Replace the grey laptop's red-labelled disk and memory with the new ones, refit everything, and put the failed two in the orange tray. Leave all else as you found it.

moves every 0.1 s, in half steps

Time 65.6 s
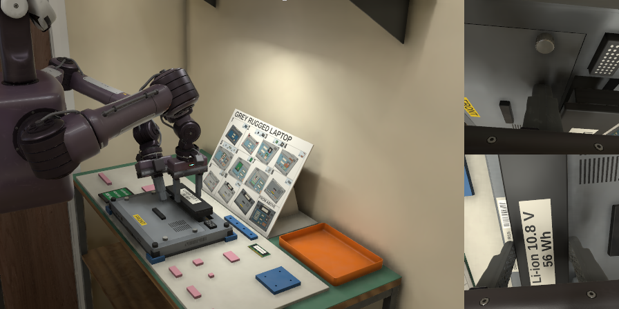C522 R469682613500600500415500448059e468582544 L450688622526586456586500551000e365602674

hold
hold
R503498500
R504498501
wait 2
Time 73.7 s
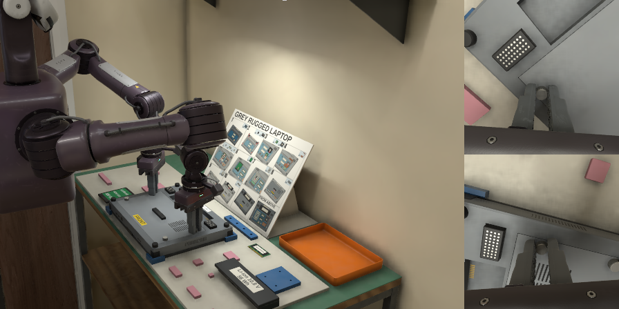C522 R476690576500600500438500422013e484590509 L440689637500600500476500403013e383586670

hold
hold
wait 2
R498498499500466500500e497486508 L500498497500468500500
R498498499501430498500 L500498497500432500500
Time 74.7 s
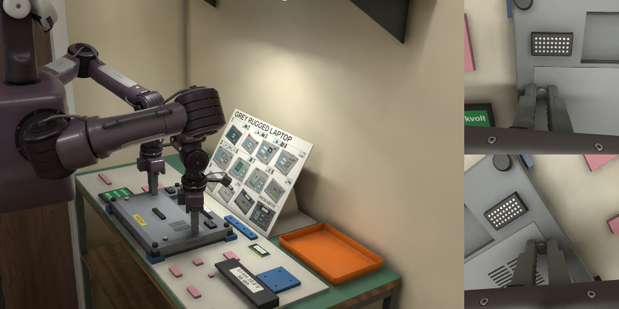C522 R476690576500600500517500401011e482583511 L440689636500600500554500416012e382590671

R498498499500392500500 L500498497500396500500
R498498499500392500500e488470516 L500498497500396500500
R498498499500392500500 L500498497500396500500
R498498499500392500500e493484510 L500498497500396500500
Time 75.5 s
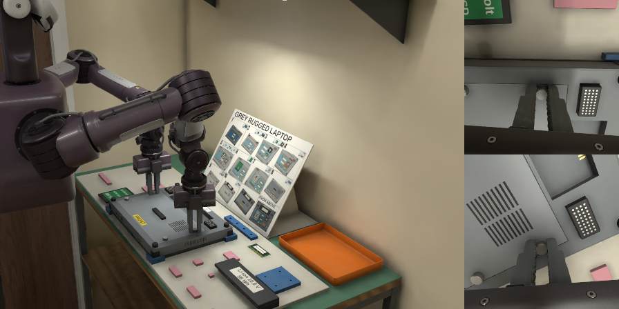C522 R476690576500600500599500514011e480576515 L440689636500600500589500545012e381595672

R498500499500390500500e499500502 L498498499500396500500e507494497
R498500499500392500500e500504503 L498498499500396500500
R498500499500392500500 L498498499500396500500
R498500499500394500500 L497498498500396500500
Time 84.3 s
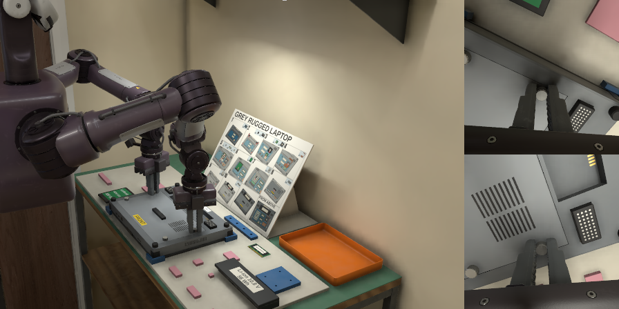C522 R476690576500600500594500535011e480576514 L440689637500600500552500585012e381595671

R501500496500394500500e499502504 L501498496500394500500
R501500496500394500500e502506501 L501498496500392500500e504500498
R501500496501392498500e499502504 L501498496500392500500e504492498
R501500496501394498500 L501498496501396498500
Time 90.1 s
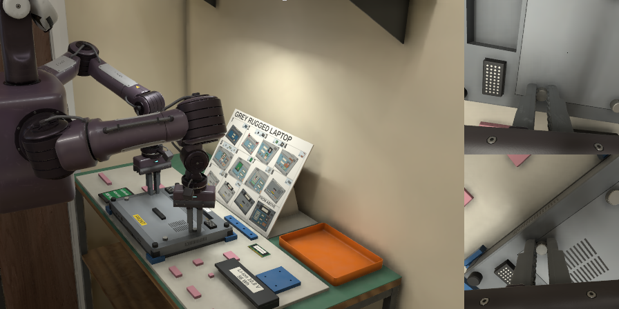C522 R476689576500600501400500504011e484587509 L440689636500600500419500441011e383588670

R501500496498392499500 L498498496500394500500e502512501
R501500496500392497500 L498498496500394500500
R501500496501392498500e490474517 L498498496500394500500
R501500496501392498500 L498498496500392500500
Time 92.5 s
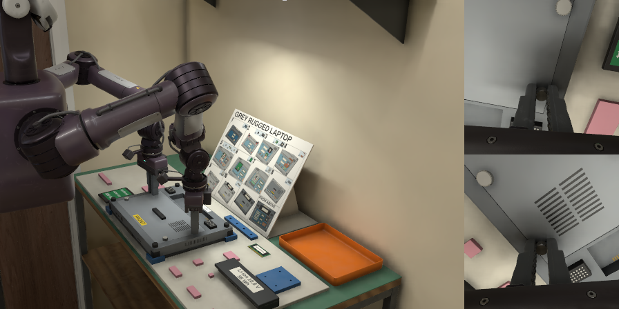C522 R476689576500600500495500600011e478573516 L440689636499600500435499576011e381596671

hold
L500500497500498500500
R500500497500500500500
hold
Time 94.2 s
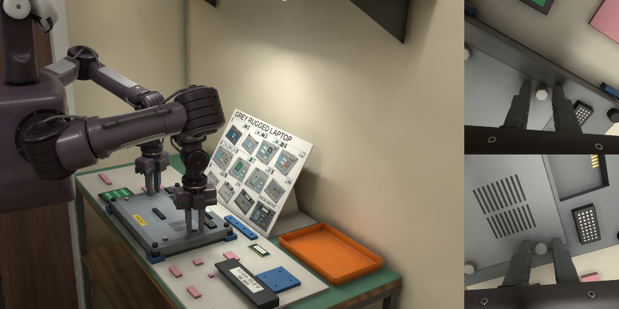C522 R476690576500600500598500521022e483584511 L441689636500600500564500577023e382592671

R498500499501608498500e506524492 L498498496500608500500e511486495
R500500497502608501500 L498498499500608500500
R500500497502606501500 L498498499500606500500
R498498499500606500500 L500500497500606500500e508486496
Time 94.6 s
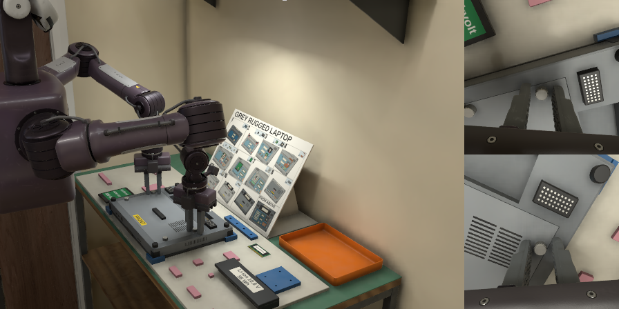C522 R477690576500600501583500444022e484590508 L440689636500600500600500507023e383589670

R498498499500608500500 L500500497500608500500
R500500497500606500500e500502503 L498498499501608498500e511482491
R500500497500606500500 L498498499501606498500
R497498498500606500500e499498504 L498498499500606500500e503500500
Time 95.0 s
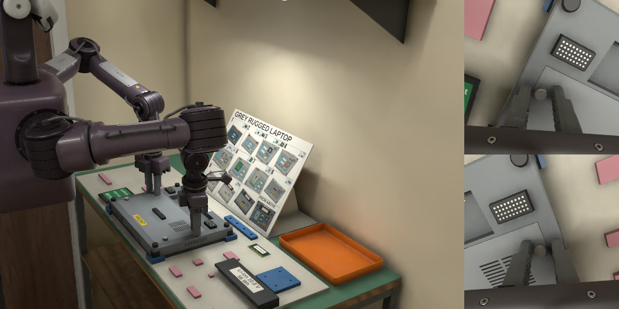C522 R477690576500600500526500403022e484593508 L440689636500600500580500440023e384585669

R497500498500608500500e499496504 L500498497500606500500
R498498499500606500500e499500504 L498498499500606500500
R498498499502606501500e500500503 L498498499500608500500e504500498
R500498497502608501500 L500498497500608500500e500510503
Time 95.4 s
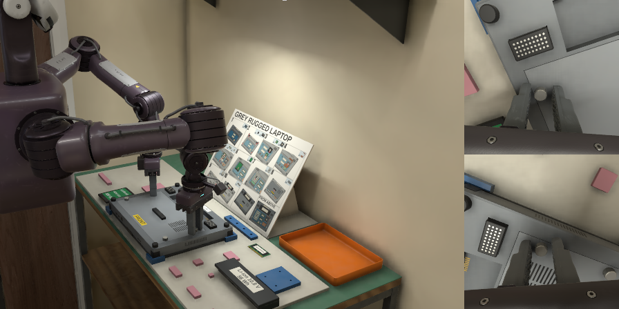C522 R476690576500600500440500420022e484592508 L440689636500600500502500400023e384585669

R500498497500608500500e499498504 L498500499500606500500
R498500499500606500500 L498498499500606500500e503500500
R498498499500606500500e499500504 L500498497500606500500
R500500497500608500500e499498504 L500498497500606500500e507500497
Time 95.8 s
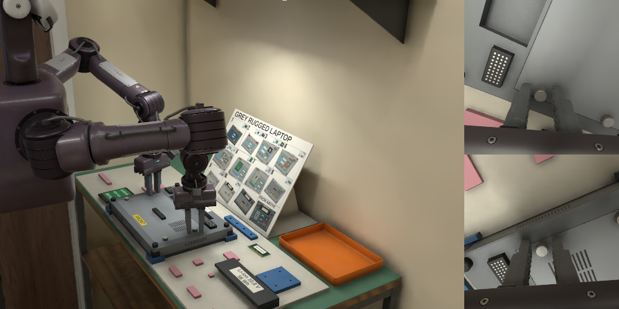C522 R477690576500600500401500488022e484592508 L440689636500600500429500429023e384585669

R498498499500608500500e500502503 L500498497500608500500e502504501
R498500499502606501500e500500503 L498500499500608500500e502508501
R498500499502604501477 L498500499500604500477
R498498499500596500500e502512497 L498498499500596500500
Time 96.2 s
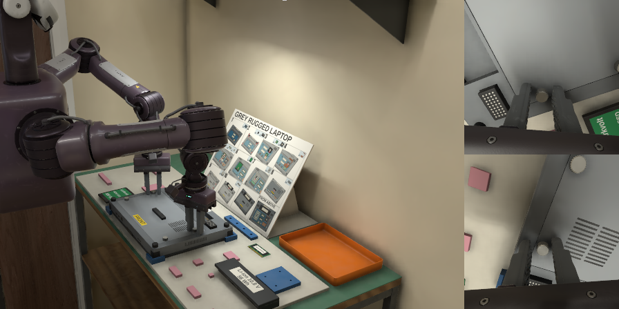C522 R477690576500600500423500563022e485593508 L440689636500600500400500502023e384585669

R498498496500580500500 L498498499500580500500
R500498497500546500500 L500498497500546500500
R500500497500516500500 L500498497501516498500
hold
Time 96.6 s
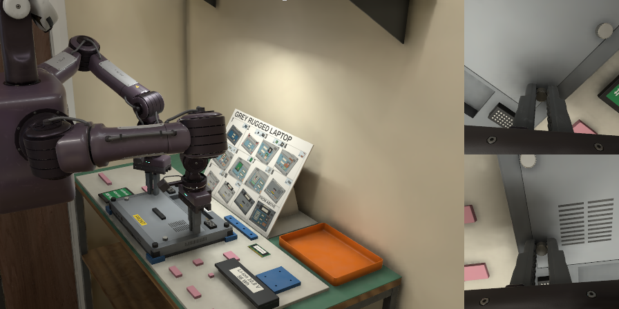C522 R476690576500600500452500588012e485595507 L440689636500600500408500539012e384584669

hold
hold
hold
R501500496500466500500 L500498497500466500500
R501500496500430500500 L500498497500430500500
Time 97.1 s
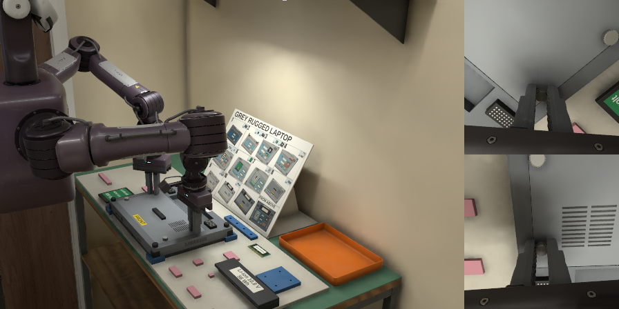C522 R476690576500600500438500578011e485594507 L440689636500600500403500523011e384584669

R501500496500408500500e497476508 L500498497500410500500
R501500496500398500500 L500498497500400500500
R501500496501392498500 L500498497500394500500e500514503
R500500497501392498500 L500498497500394500500
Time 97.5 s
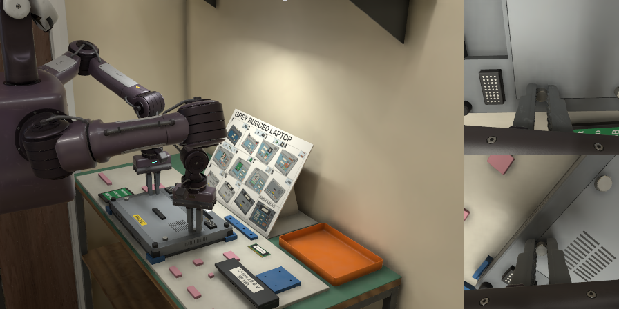C522 R476690576500600500403500524011e484589508 L440689636500600500409500458011e383587670

R500500497500392500500e493474517 L500498497500394500500
R500500497500392500500 L500498497500394500500
R500500497501394498500 L498498496500392500500e502512501
R500500497501394498500 L498498496500392500500
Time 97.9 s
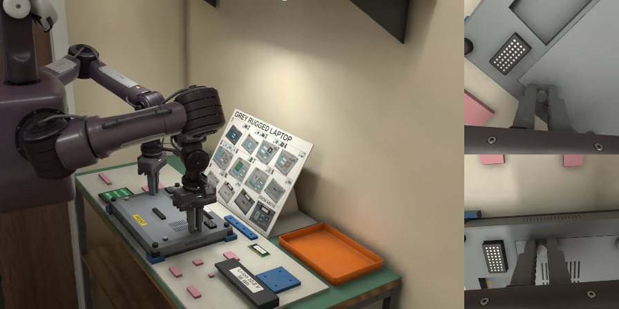C522 R476690576499600500422500438011e483584511 L441689636500600500477500403011e383591670

R500500497501392498500e489472519 L498498496500394500500
R500500497501392498500 L498498496500394500500
R500500497501394498500 L498498496500394500500
R500500497501394498500 L498498496500392500500e503508500
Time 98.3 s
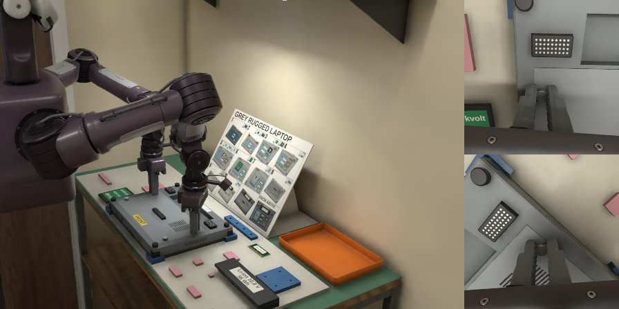C522 R476690576499600500481500402011e480578514 L441689637500600500546500411011e382594671

R498500496501394498500e496492509 L498498496501392498500
R498500496501392498500e504510498 L499498494501394498500
R498500496501392498500 L499498494500394500500e503504500
R498500496501394498500e500504503 L499498494500394500500e507494497
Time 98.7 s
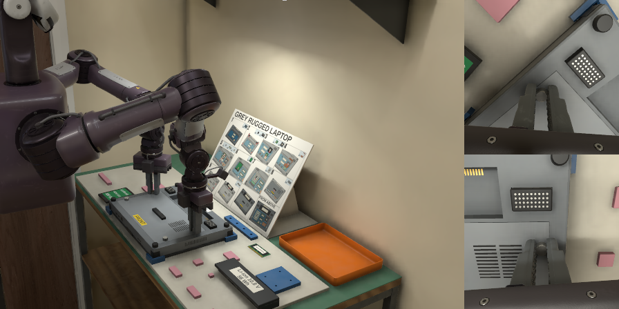C522 R476690576500600500566500425011e479576514 L440689637500600500598500482012e381595671

R498500496501394498500e503506500 L499498494500394500500
R499500494500394500500e503506500 L499498494500394500500
R499500494500394500500 L499498494498392499500e504500498
R499500494500392500500e499502504 L499498494498392499500e506492499
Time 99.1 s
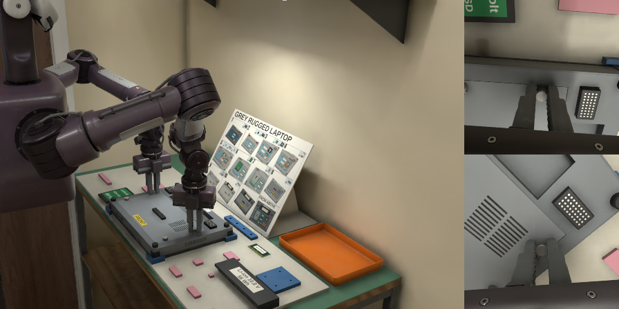C522 R476689576500600500600500496011e479576514 L440689637500600500581500559012e381595671

R499500494500392500500e504512498 L499498494500394500500
R501500496500394500500e502506501 L501498496500394500500
R501500496498394499500e499502504 L501498496501394498500e503502502
R501500496500394500500e499500504 L501498496501394498500e507494497
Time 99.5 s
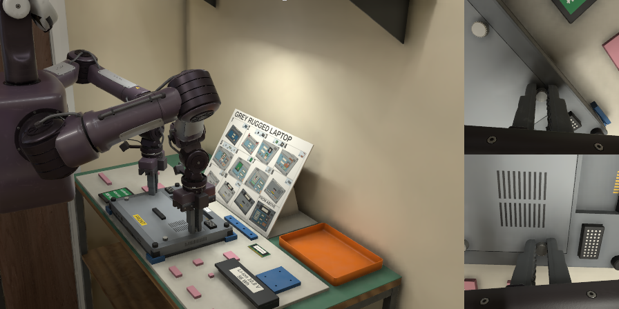C522 R476689576500600500572500569011e480576514 L440689636500600500514500599012e381595671

R501500496500394500500e502506501 L501498496500392500500
R501500496500394497500 L501498496500394500500
R501500496501404498500 L501498496501404498500e499512502
R501500496501420498511 L501498496501420498511
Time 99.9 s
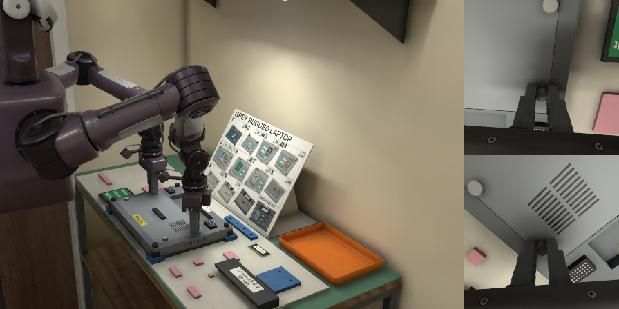C522 R476689576500600500506500600011e479574515 L440689636500600500443500582012e381596671

R501500496501454498500 L501498496500454500500
R501500496500484500500 L501498496500484500500
hold
hold
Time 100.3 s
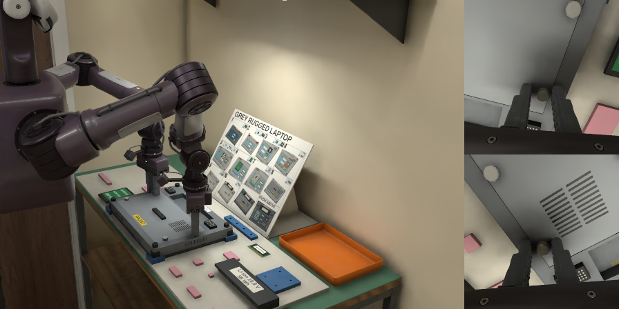C522 R477690576499600500492500600022e478573516 L441689636499600500432500573023e381597671

L498500499
hold
hold
L498498499
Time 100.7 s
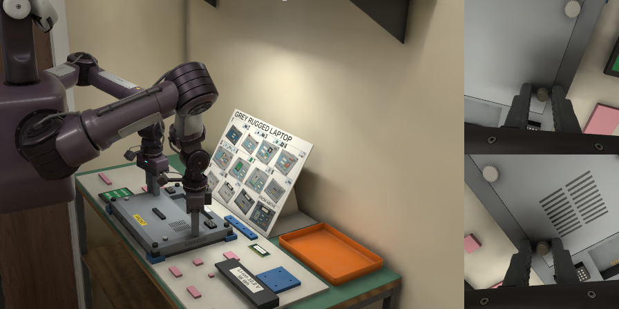C522 R476690576499600500492500600022e478573516 L440689636499600500432500574023e381597672

hold
hold
R498500499501534498500 L500498497500534500500
R498500499501570498500 L500498497500568500500e507488497
R500498497500590500500 L500498497500590500500
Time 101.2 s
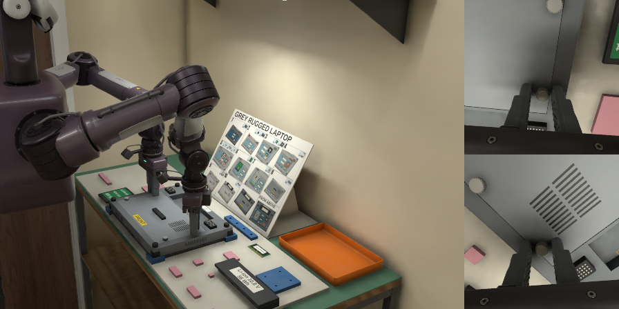C522 R476690576500600500510499600022e479575515 L440689636499600500446500584023e381596671

R500498497500600500500 L498498499500602500500
R500500497500606500500 L498498499500606500500e507488497
R500500497502608501500 L498498499500606500500
R498498499502606501500 L500498497500606500500
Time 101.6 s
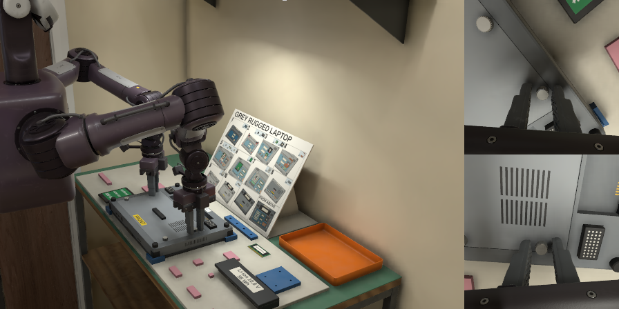C522 R477690576500600500582500557022e482581512 L440689636500600500529500596023e382593671

R500500497500606500500 L498500499500606500500e508488496
R498500499500606500500 L500498497500608500500
R498498499500606500500 L500498497500608500500e508484496
R500498497500608500500 L498498499500606500500
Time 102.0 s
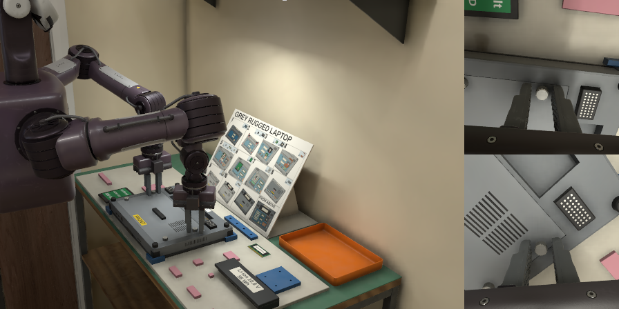C522 R476690576500600500598500481022e484588509 L440689636499600500589500545023e383590670

R500500497500608500500 L498498499500606500500
R498500499500606500500 L497498498500608500500e505484496
R498498499500606500500e502512497 L500498497500608500500
R498498496500606500500e500496500 L500498497500606500500
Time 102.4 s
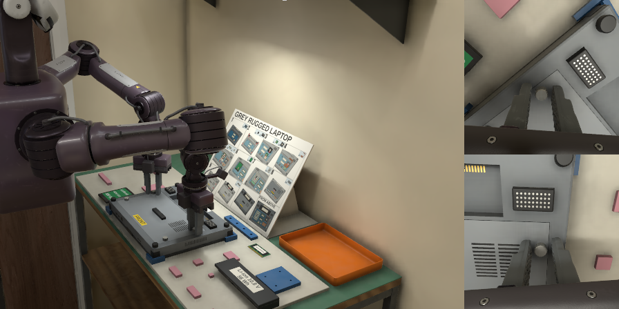C522 R477690576500600500562500421022e484593508 L440689636500600500597500476023e384587670

R498498496500608500500 L498498499500606500500
R498498499500606500500e499498504 L498498499500606500500
R498500499500606500500 L500500497500606500500e502502501
R498498499500606500500e499498504 L500500497500606500500
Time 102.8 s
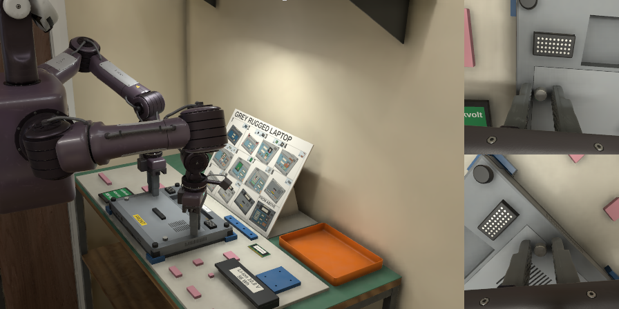C522 R476690576500600500476500403022e484592508 L441689636500600500541500409023e384585669

R498500499500608500500e499498504 L498500499500608500500
R498498499500606500500e500502503 L498496499500608500500e499504502
R500500497500606500500e499498504 L497498498500606500500
R500498497500608500500 L498500499500606500500
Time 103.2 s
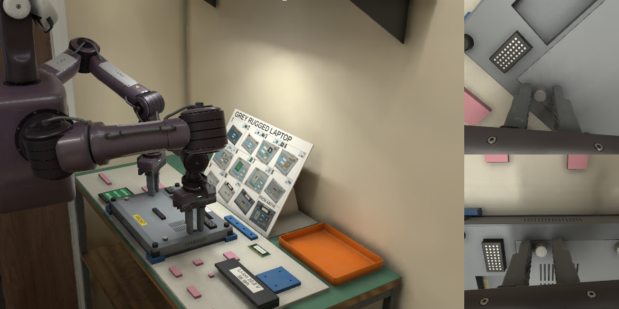C522 R477690576500600500413500450022e484592508 L440689636500600500463500407023e384585669

R498498499500608500500e500500503 L501498498500608500500e502506501
R500500497500606500500e499500504 L500498497500606500500
R498498499500606500500e499500504 L498498499500606500500
R498498499502606501500e500500500 L498498499500606500500e503502500
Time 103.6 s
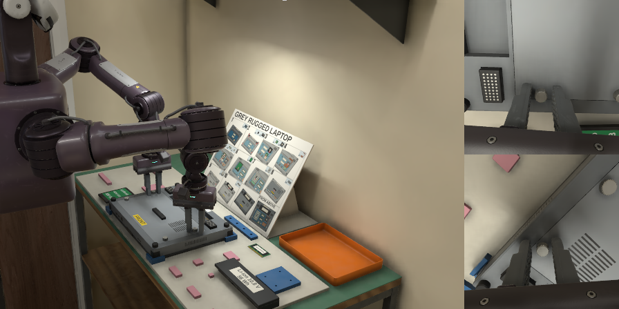C522 R477690576500600500402500519022e484592508 L440689636500600500411500454023e384584669

R500498497500604500477 L500498497500606500477
R500500497500596500500 L498498499500596500500
R497500498500582500500e502516497 L498498499500580500500
R500498497500548500500 L500498497500546500500
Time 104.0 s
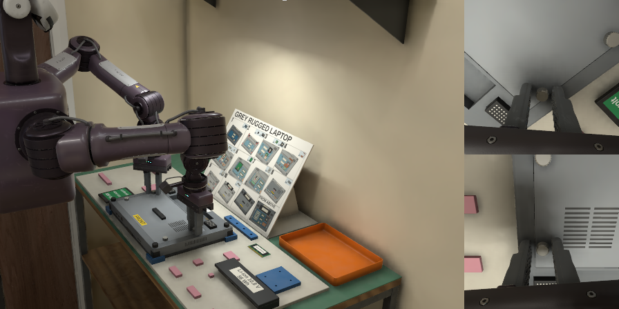C522 R476690576500600500446500584018e485595507 L441689636500600500406500533023e384584669

R500498497 L498498499500516500500
L500498497
hold
hold
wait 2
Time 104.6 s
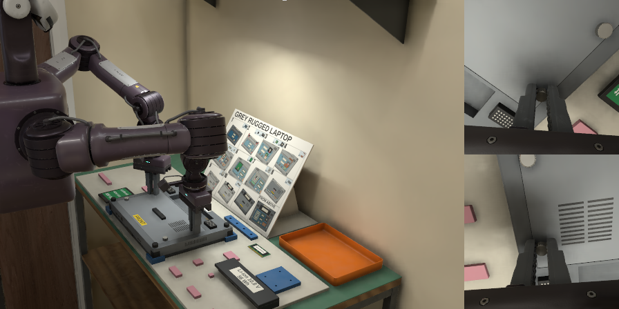C522 R476690576500600500452500588011e485595507 L440689636500600500408500540012e384584669

R501498496501468498500 L500498497500466500500
R501498496501434498500 L500498497500432500500
R501498496500414500500e497480508 L500498497500412500500
R501498496498402499500 L500498497500400500500
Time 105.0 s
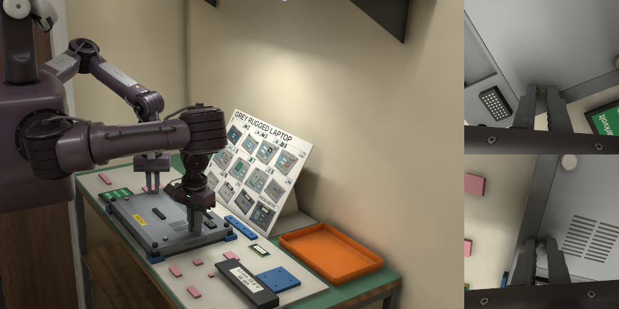C522 R476690576500600500421499562011e484593507 L440689636500600500400500498012e384586669

R501498496498396499500 L500498497500396500500
R501498496500396500500e496478509 L500498497500396500500
R501498496501398498500 L500498497500394500500
R501498496500398497500e492472514 L500498497500394500500e500510503
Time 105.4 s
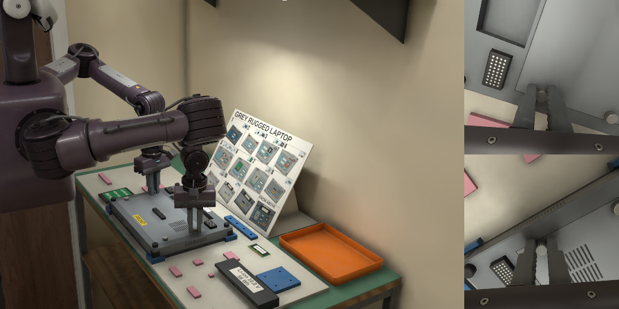C522 R476690576499600500401500489011e484588509 L441689636500600500432500427012e383590670

R501498496500396497500 L498498496500396500500
R501498496500396497500 L498498496500396500500
R501498496500398497500e491472516 L498498496500394500500
R501498496501398498500 L498498496500394500500
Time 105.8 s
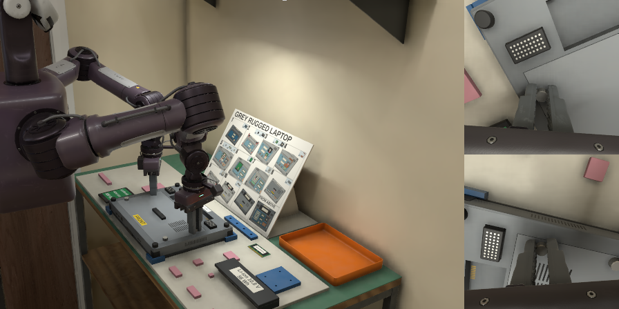C522 R476690576500600500436500423011e482582511 L441689636500600500504500400012e382592671

R501498496501396498500 L498498496500396500500
R501498496500398497500e486472519 L498498496500396500500e503508502
R501500496500398497500e491482516 L498498496500394500500
R501500496501396498500 L499498494500394500500
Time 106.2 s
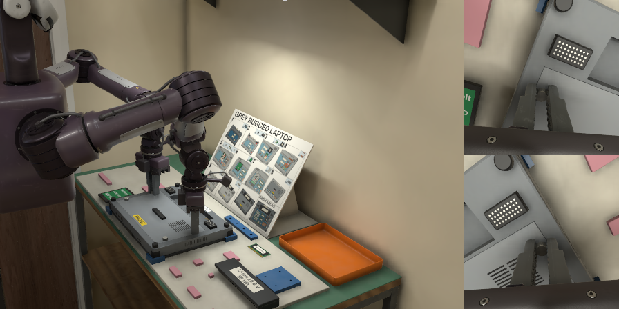C522 R476690576500600500518500402011e480577514 L440689637500600500581500441012e381594671

R501500496500398500500e499500504 L499498494500396500500e504502498
R501500496501398498500e500504503 L499498494500396500500e507494497
R500500497501398498500e503508500 L499498494500394500500
R500500497500398500500 L499500494500394500500
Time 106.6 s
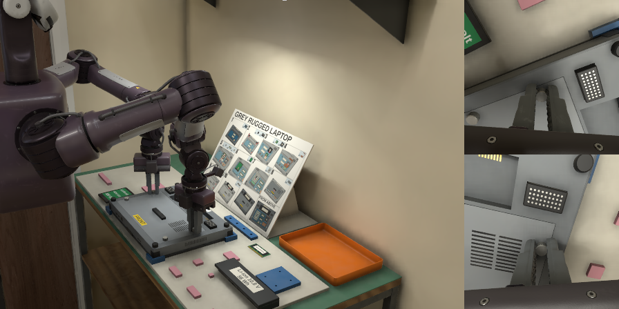C522 R476690576500600500582500442011e480577514 L440689637500600500599500517012e381595671

R500500497500398500500e500504503 L499500494500396500500e506500499
R500500497501398498500 L499500494500396500500e507490497
R501500496500398500500e500504503 L501500496500394500500
R500500497498398499500e502506504 L501500496500396500500
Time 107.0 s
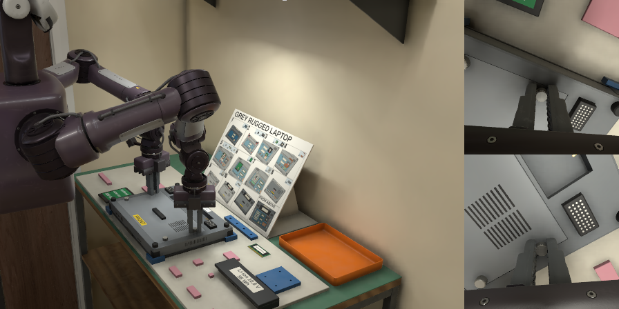C522 R476690576500600500600500506011e480576514 L440689636500600500565500576012e382595671

R500500497500398500500e502506501 L501500496498406499500e502504501
R500500497500400500500e500500503 L501498496500422497500e504492495
R498500496500408500500e502506501 L501496496501452498500
R500498497500422500500 L501494496
